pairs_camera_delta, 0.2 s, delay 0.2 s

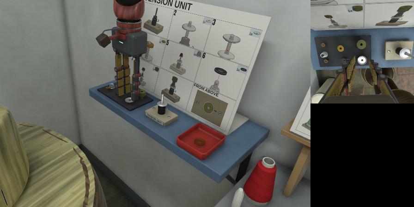R -77 -38 753, -5 85 52, 71 40 -58, 37. Base. Camera 409, 5 -86 -51

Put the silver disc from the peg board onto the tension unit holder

position x=+1 y=+13 z=+10 | base forward=+0 left=+0 turn_left=+0.0
